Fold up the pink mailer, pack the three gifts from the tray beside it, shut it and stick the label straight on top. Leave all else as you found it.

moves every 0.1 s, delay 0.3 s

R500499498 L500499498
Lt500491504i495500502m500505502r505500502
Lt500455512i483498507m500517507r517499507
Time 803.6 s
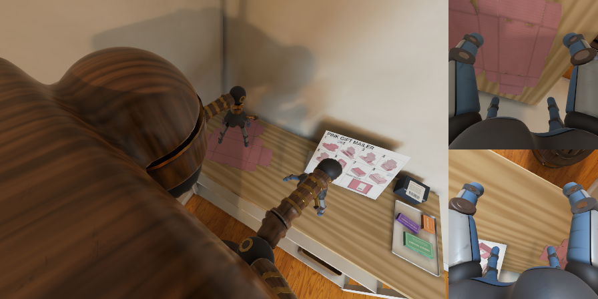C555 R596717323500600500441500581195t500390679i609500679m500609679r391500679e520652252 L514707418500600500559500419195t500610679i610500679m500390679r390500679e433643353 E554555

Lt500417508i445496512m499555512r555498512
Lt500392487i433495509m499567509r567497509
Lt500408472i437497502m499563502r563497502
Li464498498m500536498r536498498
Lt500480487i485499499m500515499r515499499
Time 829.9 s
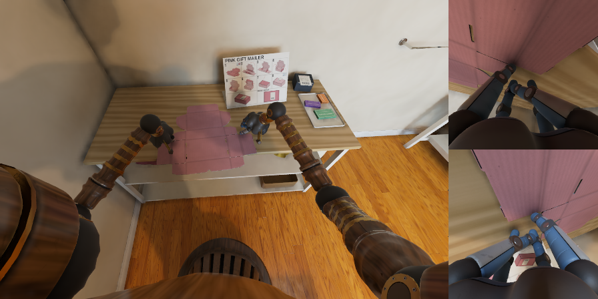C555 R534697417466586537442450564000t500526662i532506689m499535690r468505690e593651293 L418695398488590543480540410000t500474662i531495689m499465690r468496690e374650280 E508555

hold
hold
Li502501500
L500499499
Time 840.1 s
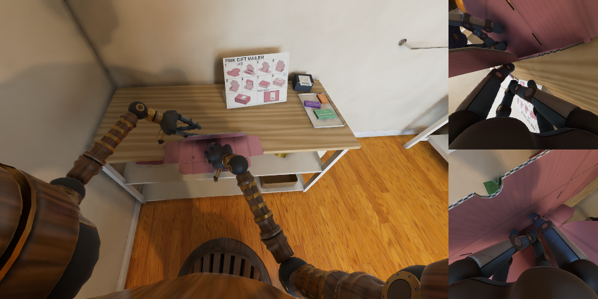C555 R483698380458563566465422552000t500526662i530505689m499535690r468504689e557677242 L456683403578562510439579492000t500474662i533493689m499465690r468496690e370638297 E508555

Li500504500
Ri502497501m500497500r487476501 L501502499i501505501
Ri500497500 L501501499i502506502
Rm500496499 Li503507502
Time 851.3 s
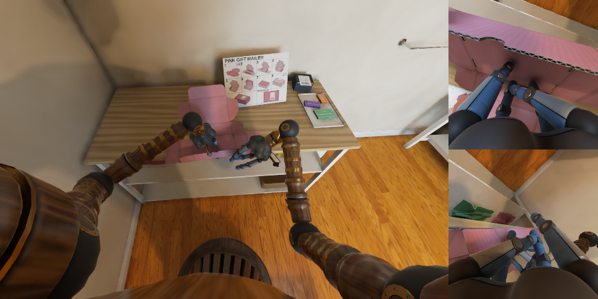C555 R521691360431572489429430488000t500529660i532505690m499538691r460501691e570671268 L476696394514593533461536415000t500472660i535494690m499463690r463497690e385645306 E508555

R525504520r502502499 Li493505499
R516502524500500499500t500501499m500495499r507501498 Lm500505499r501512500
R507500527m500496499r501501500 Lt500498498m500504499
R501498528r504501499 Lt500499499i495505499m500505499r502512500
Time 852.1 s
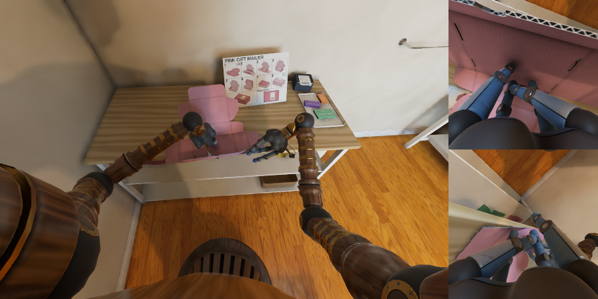C555 R540695377433574488427432488000t500528660i532505690m499537691r468503690e579662285 L476696393514593533461536415000t500473661i532495690m499463691r466497690e385645306 E508555

R478492515 Lt500500499r504512499
R476493511t500500499m498495498r499500501 Li498504499
R473495508 Lt500497497
R472497506t500499500 Lt500494494r504512499
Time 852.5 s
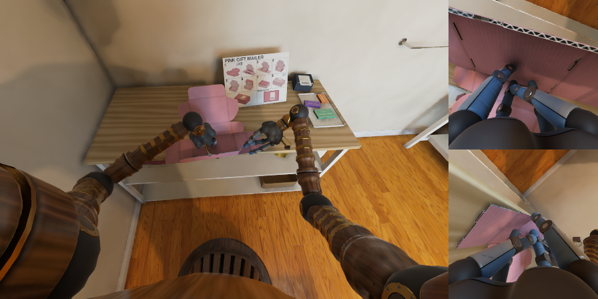C555 R534692386434574488427433488000t500528660i532505690m500535690r469504689e578657292 L476696393513593533461536415000t500473661i530495689m499464690r466497690e385645306 E508555

R472497507t500501498m499500500 Lt500497497i497504500m500502499r504512499
R472497507m499501501 Lt500498498i497504500
R474497507t500502498m499502501 Lm500502499
R476499504m500501500
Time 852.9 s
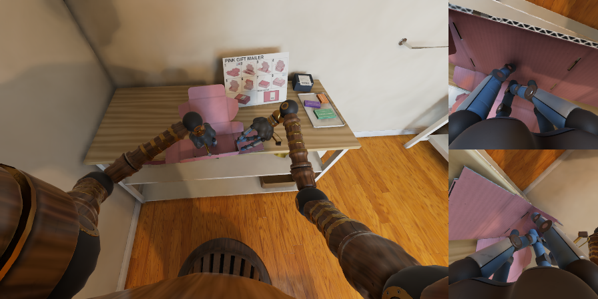C555 R522690390434574488427433488000t500527660i532505690m499532689r468504690e574655296 L476696393513593533461536415000t500472660i531495689m499464690r467496690e385645306 E508555

R479501499t500501500m500499499 Li498504500
R483502493t500501499m500499499 Lm500506499
R486504487t500501499 Li499504500
R490504488m500499500 Li500504500
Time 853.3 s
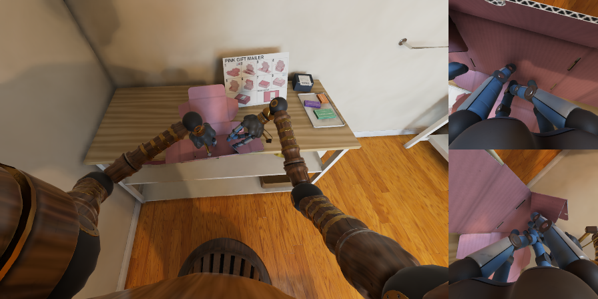C555 R511689393434574488427433488000t500528659i532505690m499536690r468504690e570654298 L476696393514593533461536415000t500472660i531495689m499465690r467497690e385645306 E508555

R495502494t500501499 Lm500501500
Li501504500r503512498
Rt500502499
Lm500501500r504512498
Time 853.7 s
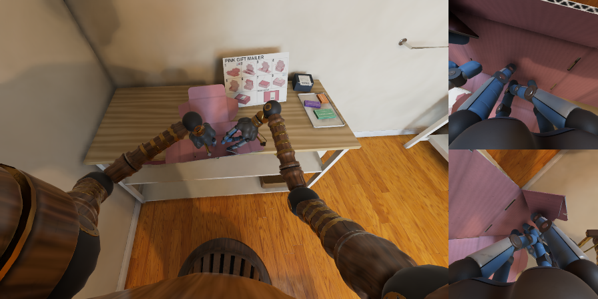C555 R506691389434574489427433488000t500528659i531505690m499536689r468504690e568657295 L476696394514593533461536415000t500472660i530495689m499466690r467496690e385645306 E508555

R505500510t500502499m500498500 Lr505512498
R513499529i501501499 Lr504512499
R521499540500501498500
R528499539501501496500i501500500m500498500 Li501504500
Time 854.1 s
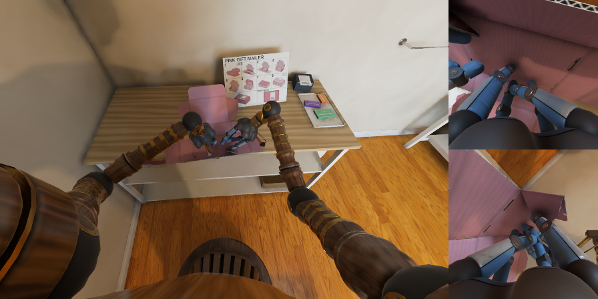C555 R506691389434574489427433488000t500529659i532505690m499536690r468504690e569655296 L476696393514593533461536415000t500472660i531495689m499464690r466496689e385645306 E508555

R535500531501502495500 Lr505512499
R541500523502504493500 Li501503500r507512498
R544500518502505491500m500498500 Lr507512498
R544500516502505490500m500497500
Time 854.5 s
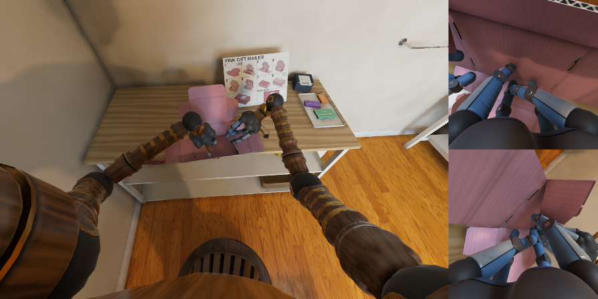C555 R516691405436576489425435488000t500529659i532506689m499537690r468504690e572643310 L476696393514593533461536415000t500472660i531495689m499463690r467497689e385645306 E508555

R539499519501507490500 Li500503500
R530500524500510491500m500494499
R519499530500512493500m500494499 Li499503500
R509499533501513494500t500501499m500495499 Lt500498498m500503499
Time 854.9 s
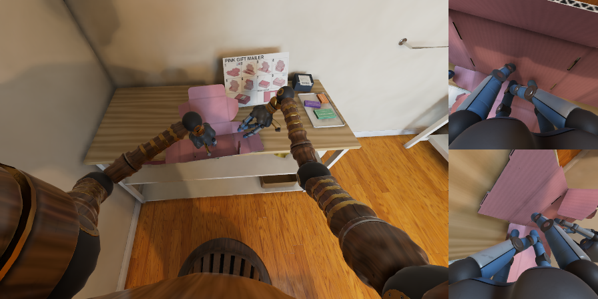C555 R533691412444583494418444492000t500529659i532506689m499538691r468504690e576640312 L475696393514593533461536415000t500472660i532495689m499463690r467496689e385645306 E508555

R503501530501513495500 Li498503500
R499505523501511496500t500501499m500496499 Li499503500
R499509514501507498500t500501499 Lr508512498
R499513506t500500499m500496498 Lt500497498i500503500
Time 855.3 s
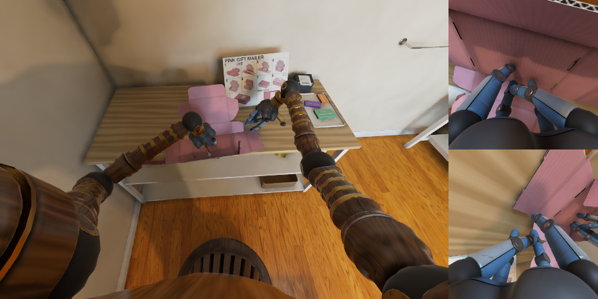C555 R543692427454589504412454509000t500528660i532506689m499538691r468504690e576629321 L475696393514593533461536415000t500472660i532495689m499464690r467496689e385645306 E508555

R500512497500501499500 L502510498
R501506488500501499500m500498499 L502508498
R503501483t500502499m500502501r502499499 L503507496t500499499i500503501
R503501481m500503501 L503507493t500499499
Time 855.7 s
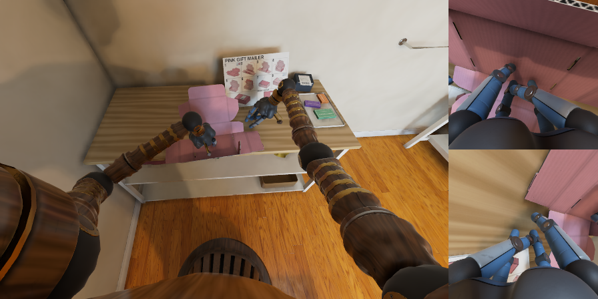C555 R543696432456590507412456516000t500528660i532506689m499536690r468504690e575627323 L475696393514593533461536415000t500472660i532495689m499464690r468496690e385645305 E508555

R503501481m500501500r501497499 L504507490m500502500
R503500480m500498500r498497500 L504507488t500499499i505504501
R503500481 L503507489i503503501
R503501481i501499501 L503506489r504511499
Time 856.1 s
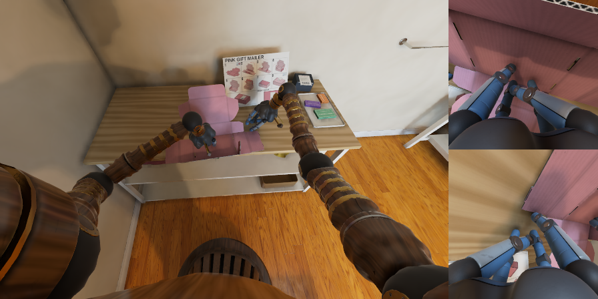C555 R544697426457590508412456517000t500529659i531506689m499539691r470505689e577637314 L476695392514593533461536415000t500471660i530494690m499464690r469497689e385645304 E508555

R501500491500500502500m500496499r500499500 L503507492r503511499
R499498508500502504500i504499501m500495499 L502508496r502510500
R498496520500503505500 L501509499i504503501r501511500
R498494524501504505500i501500500r500501500 L501510500r502510499
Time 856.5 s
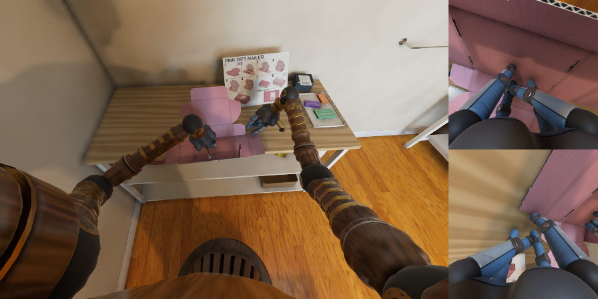C555 R545696419457590509412456516000t500529659i529506689m499539691r467503689e579643309 L476696389514593533461536415000t500472660i530495690m499463690r472497689e385646303 E508555

R498495524501504505500 L500510500i505503501r499510500
R497495524502504505500 Lr498509500
R498495518502503504500i499500500 Li506503500r495508500
R499497508 Li506503500r493508501
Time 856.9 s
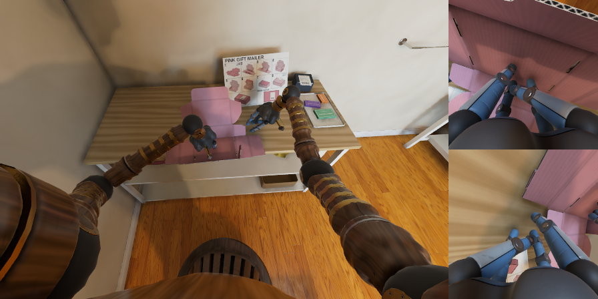C555 R544695426452587511415450520000t500529659i533505690m499537691r468502689e578637314 L477696389514593533461536415000t500472660i529495690m499463690r473498689e385646303 E508555

Li507502500r492507501
R501499499 Li507502500r491507501
Li508502500r490507501
Li509502500r489506500
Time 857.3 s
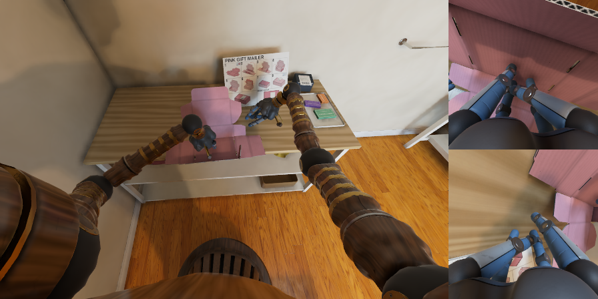C555 R543693434447584514419445522000t500529659i532505690m499537691r468503689e577630320 L476696389514594532461535415000t500472660i530495690m499463690r476499688e385646303 E508555

R498501500500501501500 Li511502500r489506500
R488504500501505505500 Li509502499r490506500
R478506499503507509500 Li507502499r493505500
R477507495503504509500 Li509502501r492505502
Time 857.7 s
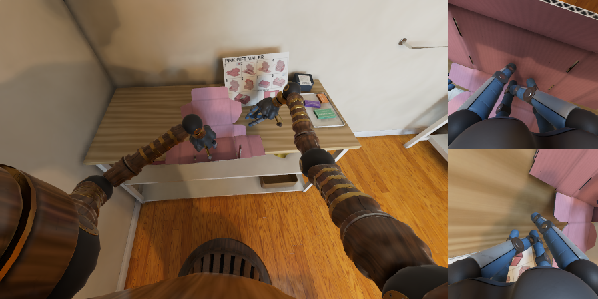C555 R543693434447584515419445522000t500529659i532505690m499537691r468503689e576631320 L476696389514594532461535415000t500472660i533495689m499463690r472498688e385646303 E508555

R482504492503499508500m500497499 Li506502502r490505503
R489501488502493505500t500500499 Lr492505503
R495500484501487503500i502500500 Li505503503r490505504
R499498482500484501500m500499500 Li505503503r493505503
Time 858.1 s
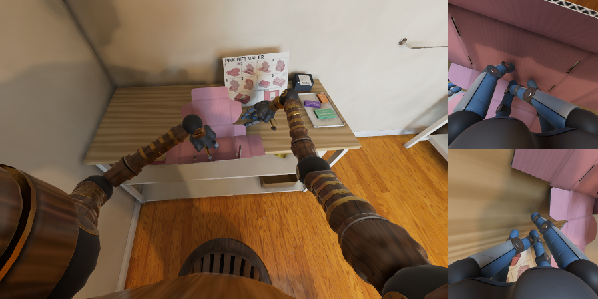C555 R535696434441578520427437526000t500529659i532505690m499537691r468503689e574637315 L476696389514594532461535415000t500472660i535495686m499463690r471498686e385646303 E508555

R503498481500483500500t500498503m500495499 Li505503503r491504504
R506498479499483500500t500497503i502501500 Li505503502r493504503
R508497478499484500500t500499502m500498500 Li504503502r494504503
R506496476500487500500t500502498m500498500 Li503503502
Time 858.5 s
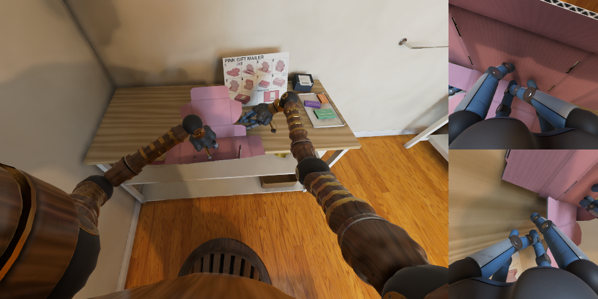C555 R532695427434574509426433510000t500528659i532505689m499537690r468503689e575636316 L476696389514594532461535415000t500472660i533495688m499463690r471498687e385646303 E508555

R502493475500491500500t500501499 Li502503501r494504502
R495492475499495500500t500503497m501496499 Li503503501r492503503
R489490477t500501499i500501500m501495499e502516485 Li504503501r490503503
R483491480i500500501m501494499 Lt500499499i503503501r487503503
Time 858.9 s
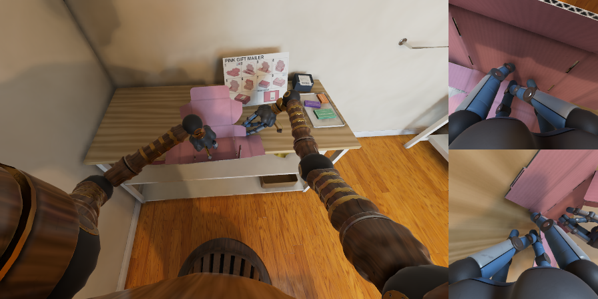C555 R535694416433575495426433494000t500527661i532505689m498536690r468503689e577637314 L476696389514594532462535415000t500472660i532494689m499463690r472498688e385646303 E508555

R479492484 Li502503501r485503503
R476493487t500500499i499499500
R474494488t500500499i500499500m502495498 Li504504502r484503503
R474496486t500504496i499500499 Li505504502
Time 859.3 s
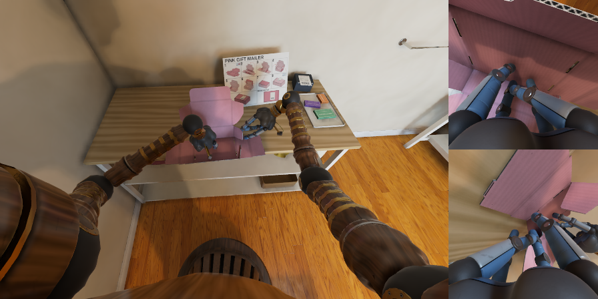C555 R529690407434575494426434492000t500527661i534506690m498534690r468503689e576645307 L476696389514594532462535415000t500472660i531494689m499463690r473497689e385646303 E508555

R475496485t500503497 Li506504502r483503502
R477498487
R479500490m501500500r501501500 Li508504502r482503502
R480503495m500502500r501501500 Lr481502502
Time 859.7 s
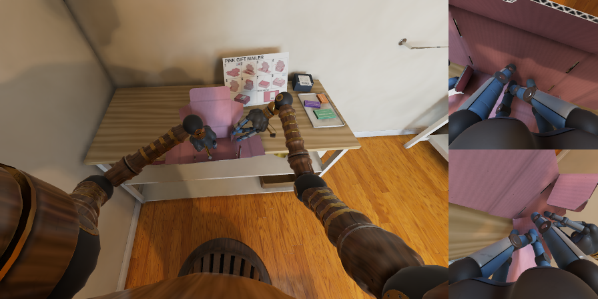C555 R518688401434575493426434492000t500527660i532505690m499532689r468503689e572650303 L476696389514594532462535415000t500472660i530494690m499463690r473497689e385646304 E508555

R481505501m500503500r501501500
R483507506m500499500r499501500 Li509504502r482503502
R487508509r498501501 Li509504502r482503501
R492505507t500495504 L501510500i509504502
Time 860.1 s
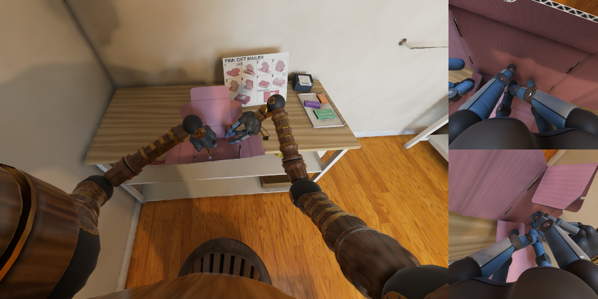C555 R509688398434575493426433492000t500527660i532505689m499535689r469503689e569651302 L477696389514594532462535415000t500472660i530494690m499463690r470496690e385646303 E508555

Rt500502499 Li511504502r483504500
Rr498501500 Lr486504500
Rm500501500 Li511504502r487504501
Rm500501500r496500501 Li512505502r489505502
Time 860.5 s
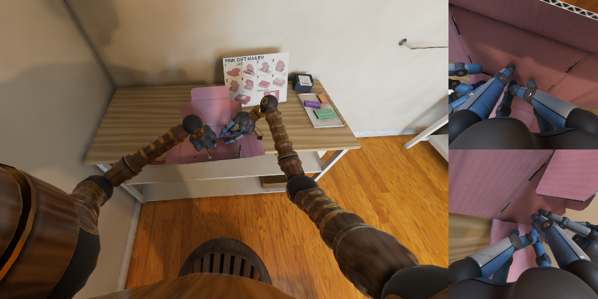C555 R504691401434574492426433492000t500527660i532505689m499535690r469504690e567649304 L476696389514594532462535415000t500472660i531494690m499463690r466495689e385646303 E508555

Rt500500499m500501500r497500501 Li513505502
Rt500501500m500502500r498499500 Li515505502r491505503
R501500500m500501500 Li512505501r492505503
Rm500499501r498499500 Lr493505503
